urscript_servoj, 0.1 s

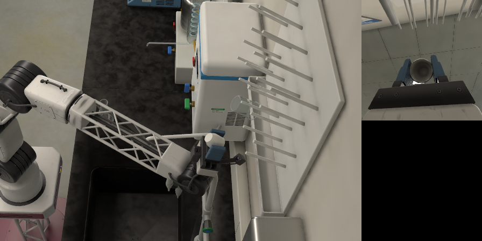R joints 28 1 26 69 -6 -86 26, 785 -392 910, 20 1 98, 3 100 -2, 41. Camera 620 -1135 2052, 5 58 -82, 100 0 6
servoj([0.4961, 0.0147, 0.4562, 1.1996, -0.1037, -1.4986, 0.4618])
rq_move(144)

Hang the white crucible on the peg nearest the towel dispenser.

servoj([0.4830, 0.1078, 0.4320, 1.1056, -0.0778, -1.5017, 0.4772])
rq_move(171)
